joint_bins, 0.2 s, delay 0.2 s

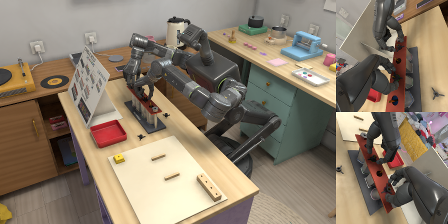R joints 133 43 -78 110 -86 79 -146, 523 -106 140, 0 0 -100, 79 61 0, 31, tips 14 24 124, 24 70 125, 6 70 125, -10 40 66, -22 40 59. L joints 131 35 -79 103 103 -71 13, 523 19 138, 0 0 -100, -51 86 0, 30, tips 15 -24 124, 24 -70 125, 7 -70 125, -10 -41 66, -22 -39 60. Torso joints 69. Base. Camera 1010 1127 878, -40 -72 -57, -88 48 0

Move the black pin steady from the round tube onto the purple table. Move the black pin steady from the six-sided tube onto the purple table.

128 128 128 128 127 128 128 49 128 130 128 128 126 128 128 125 128 128 128 128 128 128 128 128 128 128 128 128 128 128 50 128 127 128 128 131 128 128 130 128 128 128 128 128 128 128 128 128 128 128
